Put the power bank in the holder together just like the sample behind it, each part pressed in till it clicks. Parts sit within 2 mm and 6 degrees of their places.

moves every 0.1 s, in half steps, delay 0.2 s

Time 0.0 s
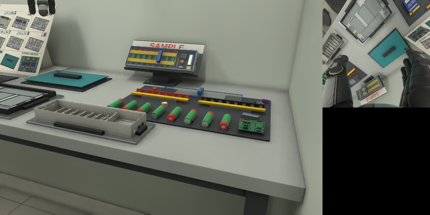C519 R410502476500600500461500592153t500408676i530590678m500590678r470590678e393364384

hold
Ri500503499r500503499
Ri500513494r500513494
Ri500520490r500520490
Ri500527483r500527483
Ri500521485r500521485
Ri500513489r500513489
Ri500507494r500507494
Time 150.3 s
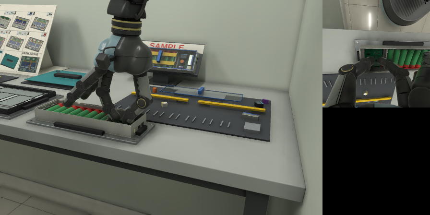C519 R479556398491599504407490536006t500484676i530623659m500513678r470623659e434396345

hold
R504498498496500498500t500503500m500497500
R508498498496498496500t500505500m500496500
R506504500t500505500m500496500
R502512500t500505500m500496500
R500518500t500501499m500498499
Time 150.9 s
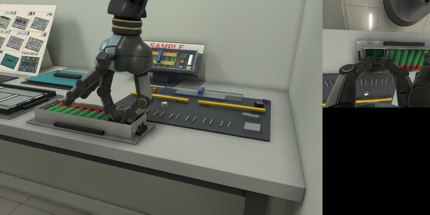C519 R480556397492600502407492536003t500486676i530625657m500512678r470625657e434396346

R500516500t500505498i500497503m500493497r500497503
R500518500t500508497i500493506m500488495r500493506
Rt500509496i500493506m500485494r500493506
Ri500492506r500492506
Rt500508497i500492506r500492506
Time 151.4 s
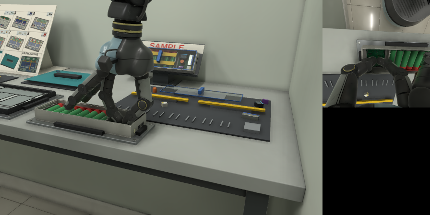C519 R481558397493600502407492535000t500490675i530622659m500509677r470622659e435397347

Ri500492506r500492506
R500502500t500506498i500496503m500488496r500496503
R500482500t500499499i500504497m500497498r500504497
R500460508498514500500t500491501i500512491m500508501r500512491
R502442520498536498500t500488501i500513490m500512501r500513490
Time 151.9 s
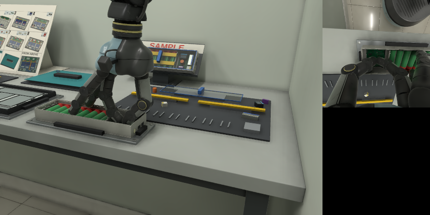C519 R481558397493600502407492535000t500490675i530611668m500509677r470611668e435397347

R507450538498560498500
R511470548500578498500
R511488554500590498500
R511496556498594498500
R513496558498594498500
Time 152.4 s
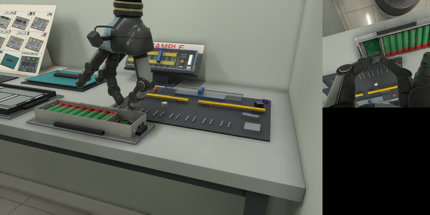C519 R482548404495600504426494567018t500479676i530624658m500520678r470624657e427392351

R513496558498594498500
R511496556498594500500
R511496558498594500500
R513498556498594500500
R511500556498594498500e473514575
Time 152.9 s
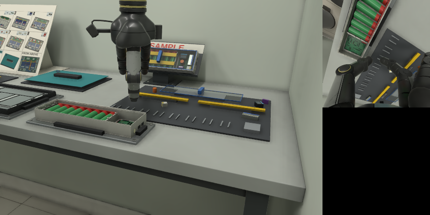C519 R485547418499600504499496600020t500478676i530624657m500520678r470625657e423393367

R511500556500594498500e471516575
R511500558500594498500
R513502558500594498500
R513504558500594498500
R511506558500594498500
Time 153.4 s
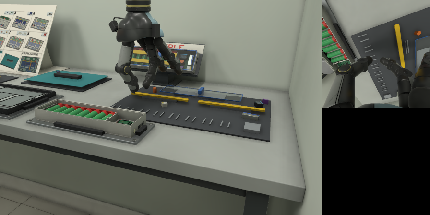C519 R488546432502600503573497569020t500478676i530624657m500520678r470625657e417397385

R511506556500594498500
R511506556500594498500
R511508558500594498500
R513508558500594496500
R511510556500592496500
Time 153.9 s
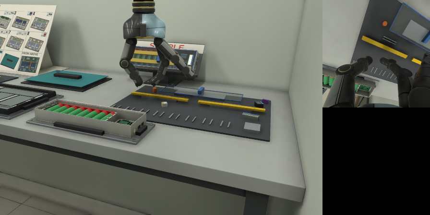C519 R491548446503600500600497493020t500478676i530624657m500520678r470625657e411405403

R511508556500590496500
R513510556500590498500
R513510556498590498500
R511512550498584498500
R509518542498568498500
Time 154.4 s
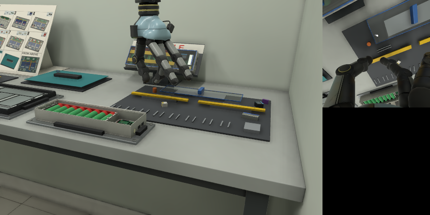C519 R494550459504600497569495428020t500478676i530624657m500520678r470625657e405417420

R509518528500548498500
R506514514500524498500
hold
hold
hold
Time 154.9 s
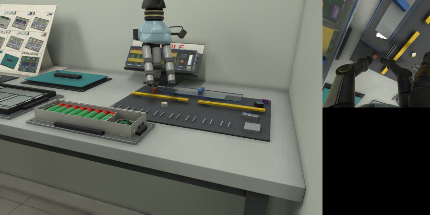C519 R496554469502600493516493402020t500478676i530624657m500520678r470625657e404429429

hold
hold
R500510500e496510508
R500520502e496516512
R500528502500500498500e500516510
R502524502
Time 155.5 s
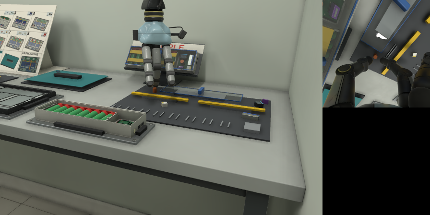C519 R496555469502600493516493402020t500478676i530624657m500520678r470625657e404429430

R500514498
hold
hold
hold
hold
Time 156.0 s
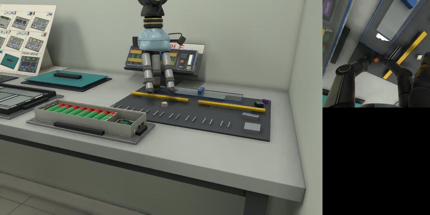C519 R496559470503600493516493402020t500478676i530624657m500520678r470625657e404432431

R500500500t500504500m500497500
Rt500506500m500495500
R500502500
Rt500506500m500495500
Rt500503500m500499500
Rt500503499i500499501m500496499r500499501
Ri500497503m500496498r500496503
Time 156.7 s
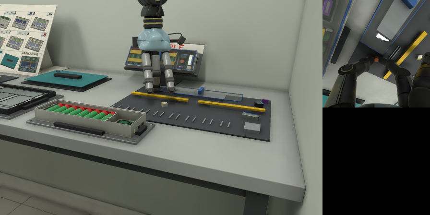C519 R496559470503600493516493402011t500483676i530624657m500516678r470625657e404432431

R500496498t500504498i500495504m500494498r500495504
R500488500r500495504
R498480488i500497503r500493505
R491476466t500503499i500495504
R483472430
